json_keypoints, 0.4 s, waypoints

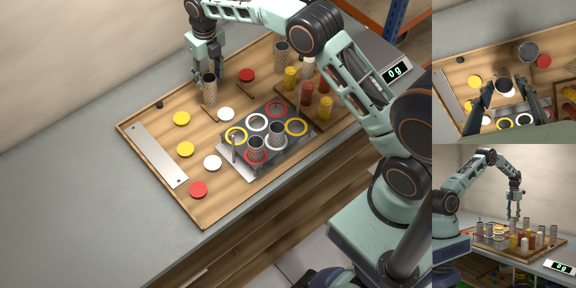R 660 78 118, -1 0 -100, -1 -100 0, 57. Base. Camera -191 656 1286, 46 -32 -83, -62 -78 -5
{"arm": {"points": [661.2, 78.0, 238.4, 660.9, 116.1, 118.3, 660.0, 39.1, 118.5]}, "base": [0.0, 0.0, 0.000]}

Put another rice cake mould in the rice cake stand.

{"arm": {"points": [660.5, 77.6, 238.9, 660.5, 104.0, 118.9, 660.5, 51.1, 119.0]}, "base": [0.4, 0.0, 0.001]}
